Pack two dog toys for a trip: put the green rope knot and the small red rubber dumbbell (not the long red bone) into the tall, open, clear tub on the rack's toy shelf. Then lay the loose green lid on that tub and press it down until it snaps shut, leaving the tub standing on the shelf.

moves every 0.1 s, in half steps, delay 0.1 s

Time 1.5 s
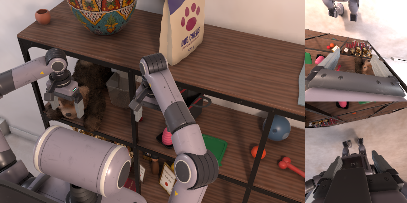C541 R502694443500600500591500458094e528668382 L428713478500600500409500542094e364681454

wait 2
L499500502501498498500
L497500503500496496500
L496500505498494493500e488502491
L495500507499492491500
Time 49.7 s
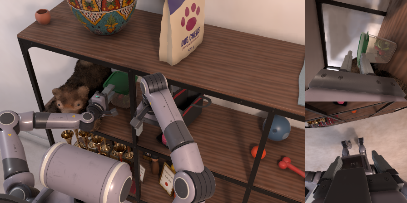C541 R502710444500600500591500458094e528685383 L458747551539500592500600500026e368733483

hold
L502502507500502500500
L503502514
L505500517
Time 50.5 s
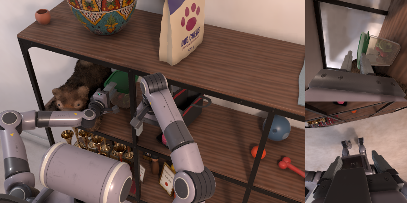C541 R502710444500600500591500458094e528685383 L459747555540500592500600500026e370734484

L505498510
hold
hold
hold
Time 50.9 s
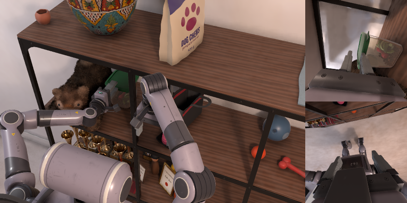C541 R502710444500600500591500458094e528685383 L460747557540500592500600500026e371734484

hold
hold
hold
L498492495496500499474
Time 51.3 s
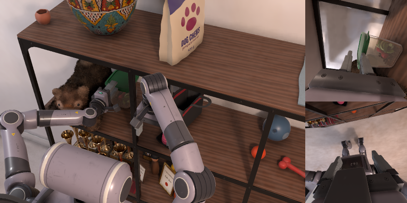C541 R502710444500600500591500458094e528685383 L460747557540500592500600500026e371734484

L496482492491500495500
L501474498483500489500e500470489
L505474508474500484500e510460489
L514480526471498481500e524464494
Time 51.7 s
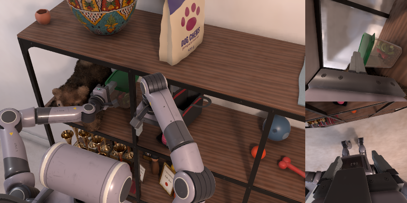C541 R502710444500600500591500458094e528685383 L460742557540508591508599488000e371728482

L523492541471498481500e537480503
L527500548470498483500
L527502548470496483500
L524506545476496485500
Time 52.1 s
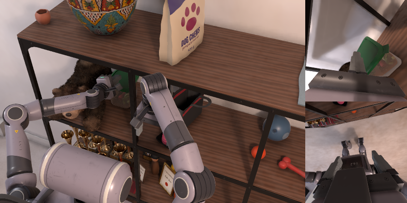C541 R502710444500600500591500458094e528685383 L465741566540521589521593468000e378725483

L521516542481496489500
L511524528488498493500
L505526510
L499526502
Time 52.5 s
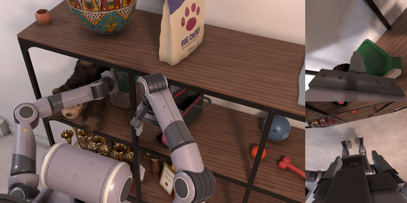C541 R503710444500600500591500458094e528685383 L468745573540529587528586458000e387726485

L500526500
L501526498
L501534498
L501542498
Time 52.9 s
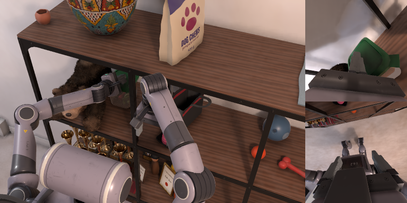C541 R502710443500600500591500458094e528685383 L468748573541526588529587460000e386729486

L501550498
hold
hold
hold
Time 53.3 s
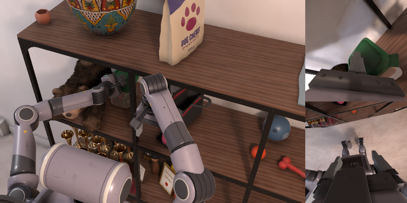C541 R502710443500600500591500458094e528685383 L468748573541524588530588463000e386730486

hold
hold
hold
hold
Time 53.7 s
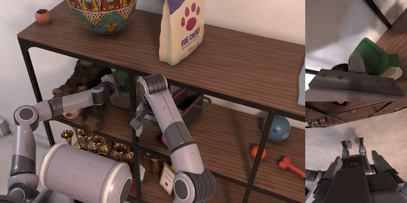C541 R502710443500600500591500458094e528685383 L468748573541524588530588463000e386730486

hold
hold
hold
hold
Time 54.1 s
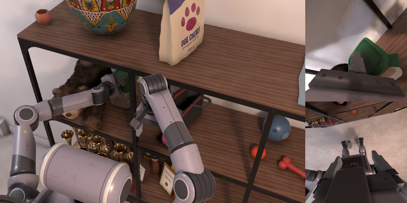C541 R502710443500600500591500458094e528685383 L468748573541524588530588463000e386730486

hold
hold
hold
hold
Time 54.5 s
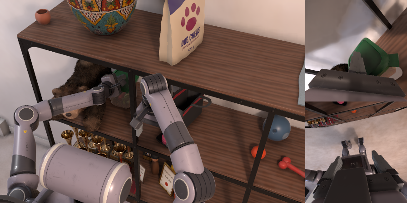C541 R502710443500600500591500458094e528685383 L468748573541524588530588463000e386730486

hold
hold
hold
hold
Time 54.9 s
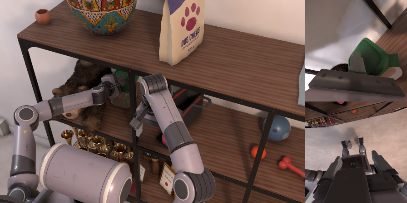C541 R502710443500600500591500458094e528685383 L468748573541524588530588463000e386730486

hold
hold
hold
hold
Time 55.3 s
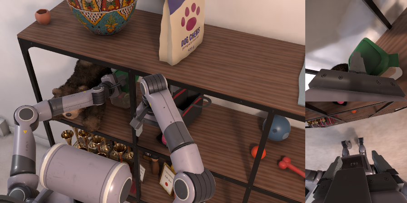C541 R502710443500600500591500458094e528685383 L468748573541524588530588463000e386730486

hold
hold
hold
hold
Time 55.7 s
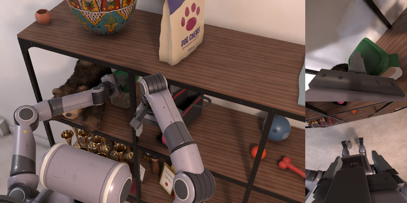C541 R502710443500600500591500458094e528685383 L468748573541524588530588463000e386730486

hold
hold
hold
hold
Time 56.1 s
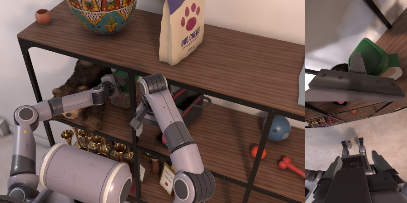C541 R502710443500600500591500458094e528685383 L468748573541524588530588463000e386730486

hold
hold
hold
hold
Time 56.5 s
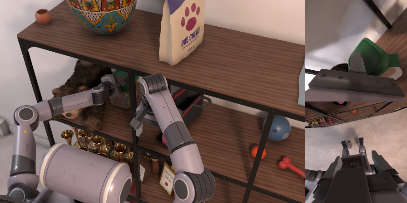C541 R502710443500600500591500458094e528685383 L468748573541524588530588463000e386730486

hold
hold
hold
hold
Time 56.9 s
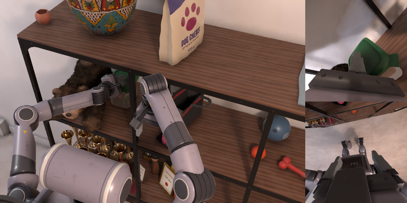C541 R502710443500600500591500458094e528685383 L468748573541524588530588463000e386730486

hold
hold
hold
hold
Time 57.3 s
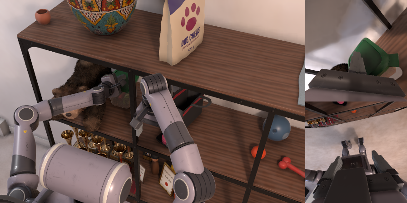C541 R502710443500600500591500458094e528685383 L468748573541524588530588463000e385730486

hold
hold
L501550503
hold
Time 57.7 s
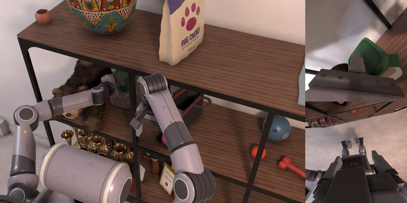C541 R502710443500600500591500458094e528685383 L468748573541524588530588463000e386730486

hold
hold
hold
hold
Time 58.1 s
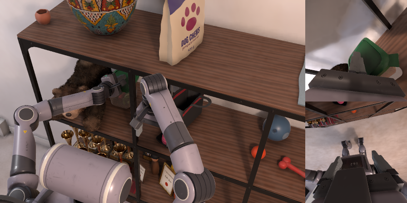C541 R502710443500600500591500458094e528685383 L468748573541524588530588462000e386730486

hold
hold
hold
hold
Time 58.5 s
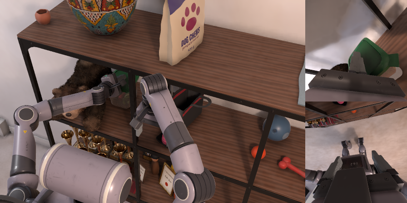C541 R502710443500600500591500458094e528685383 L468748573541524588530588462000e386730486

hold
hold
hold
hold
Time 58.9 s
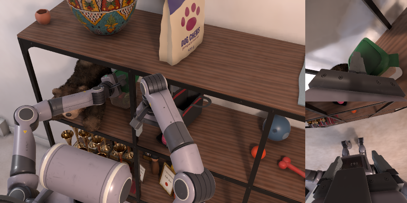C541 R502710443500600500591500458094e528685383 L468748573541524588530588462000e386730486

hold
hold
hold
hold
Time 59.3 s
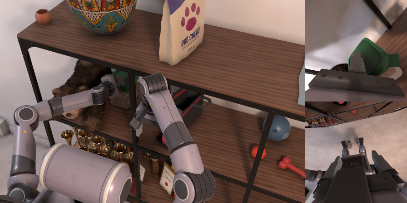C541 R502710443500600500591500458094e528685383 L468748573541524588530588462000e386730486

L501530503
L500510500
L496486492
L489464479496500500500
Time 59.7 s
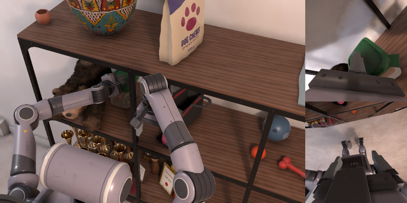C541 R503710444500600500591500458094e528685383 L468747573540528587529587459000e386729486

L476450450501500498500
L467458428503502497540
L463464420505502498540
L462466418505502498540
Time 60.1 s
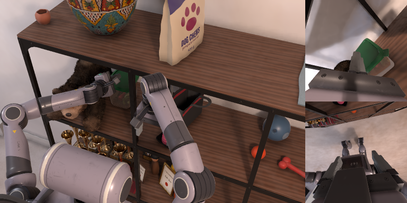C541 R502710444500600500591500458094e527685383 L462738560542526587529587460000e377724482

L463476416505500498540
L461486415505500498540
L461490415505502498540
L461490415506502496526e443506468
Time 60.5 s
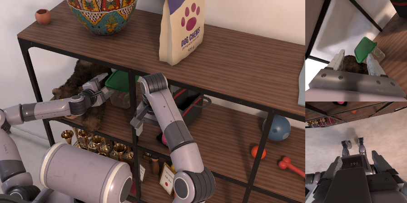C541 R502710444500600500591500458094e528685383 L454733541543522588531588463079e363723476

L463492420505502498500
L471494434504502500500
L483496464503500499500
hold
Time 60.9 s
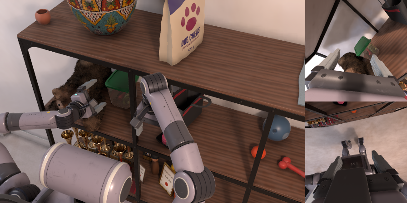C541 R502710443500600500591500458094e528685383 L447731525545517588532589466093e352725470

L500500500
hold
hold
hold
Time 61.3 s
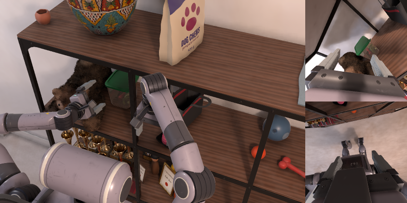C541 R502710444500600500591500458094e528685383 L447731525544517588532589466093e351726469

hold
hold
hold
hold
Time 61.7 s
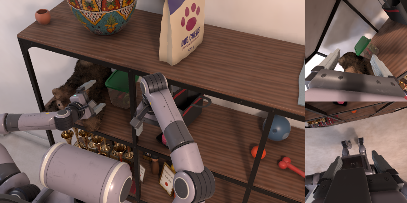C541 R502710444500600500591500458094e528685383 L447731525544517588532589466093e351725469

done
